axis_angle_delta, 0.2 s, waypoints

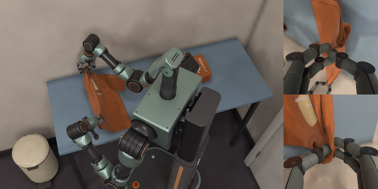R 623 -117 147, 21 16 -96, 65 71 26, 2, tips 0 -8 142, 12 11 145, -12 11 146. L 370 113 146, 6 -68 -73, 56 63 -54, 0, tips 0 4 143, 12 -8 145, -12 1 143. Base. Camera -224 696 1616, 28 -48 -84, -86 -51 1

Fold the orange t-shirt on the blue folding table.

right position: 0.9 0.8 -0.8; rotation: -0.83 0.56 0.01 2.5; gripper: 0.0; thumb: 0.0 1.7 -0.9; index: 0.0 -1.5 -0.6; middle: 0.0 -1.6 -0.7
left position: 0.9 1.0 -1.0; rotation: 0.79 0.02 -0.61 1.7; thumb: 0.0 -1.6 -0.9; index: 0.0 1.7 -0.8; middle: 0.0 0.8 -0.4
base: 0.0 0.0 0.0
